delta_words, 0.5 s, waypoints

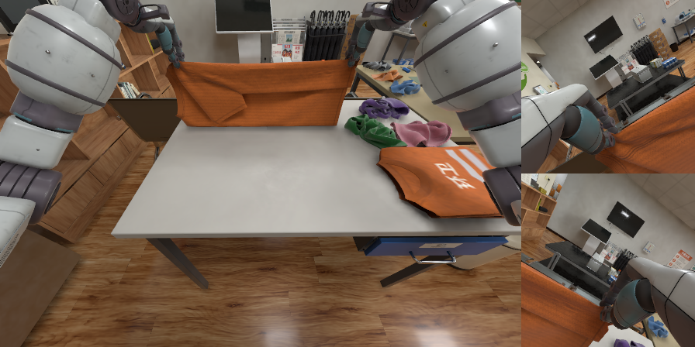R 311 151 697, 0 93 37, 0 -37 93, 0, tips 22 47 154, 31 64 155, 5 60 152. L -289 157 697, 1 93 36, 0 36 -93, 0, tips 20 -49 154, 34 -63 154, 6 -66 155. Base. Head 0 46. Camera 1218, 0 72 70, 100 0 0

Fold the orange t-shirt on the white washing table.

R right 1 up 3 away 3 tipaway 0t502529488i498479491m501495497 L up 3 away 2 tipaway 0t505470488i495517492m501510495 B500500500
